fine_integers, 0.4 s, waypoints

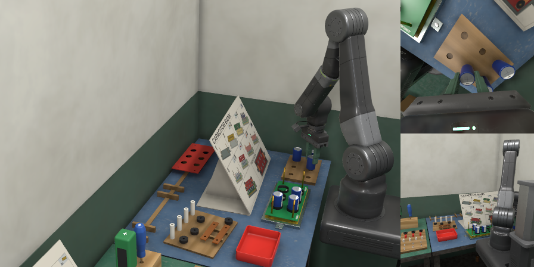R 257 -254 843, 0 0 -100, 70 -72 0, 33. Base. Camera 108 1512 1766, 29 -85 -43, -94 -33 2
25675,-25350,84262,-29083,-11807,-7,3345,0,0,0

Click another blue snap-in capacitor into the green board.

26777,-20940,90747,-30052,-9079,-7,4,8,1,0
